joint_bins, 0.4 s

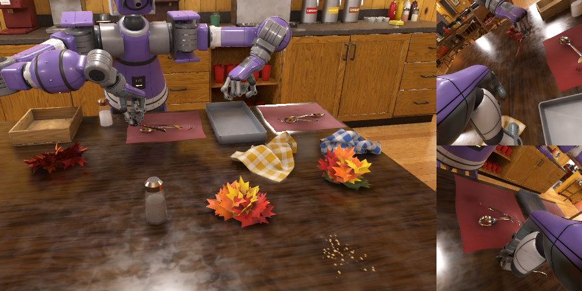R joints 112 45 -77 118 114 -75 -60, 370 -51 852, 4 4 -100, -63 78 1, 0, tips 16 37 124, 23 48 125, 6 54 124, -10 43 55. L joints 120 78 -75 107 120 -76 -50, 450 278 914, 0 1 -100, -22 98 1, 32, tips 16 -14 109, 16 -79 109, 7 -44 74, -10 -40 66. Torso joints 293. Base. Camera 1417 -97 1258, -86 27 -44, 30 95 0

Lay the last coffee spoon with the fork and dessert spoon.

133 96 116 143 122 136 133 0 128 128 128 128 128 128 128 128 128 128 128 128 128 128 128 128 128 128 128 86 128 128 128 128 128 128 128 128 128 128 128 128 127 128 128 128
